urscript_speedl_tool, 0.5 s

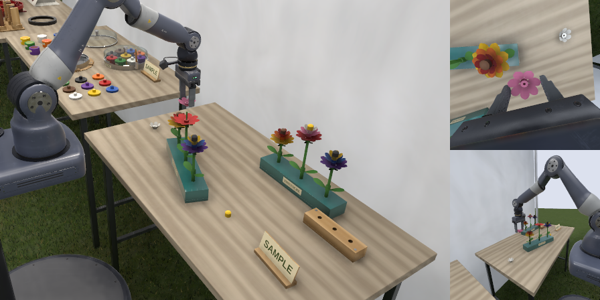R -95 686 1494, 0 100 1, -50 -1 87, 63. Base. Camera 876, 3 51 86, 100 -6 0

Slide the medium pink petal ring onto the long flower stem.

speedl(in_tool([0.047, -0.198, -0.103, -0.01, 0.00, -0.02]), a=5)
rq_move(115)
set_base([0.000, 0.000, 0.000])
